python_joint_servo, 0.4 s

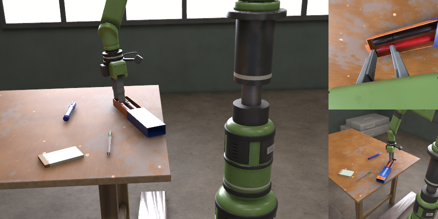R joints 12 77 83 -13 28 -36, 415 -99 27, -9 -3 -100, -38 92 1, 35. Camera 294 1181 457, -2 -94 -34, -100 3 -2
arm.servo_j([0.211, 1.348, 1.447, -0.232, 0.494, -0.632])
arm.gripper.move(0.035)

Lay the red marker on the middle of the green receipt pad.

arm.servo_j([0.207, 1.346, 1.448, -0.232, 0.495, -0.630])
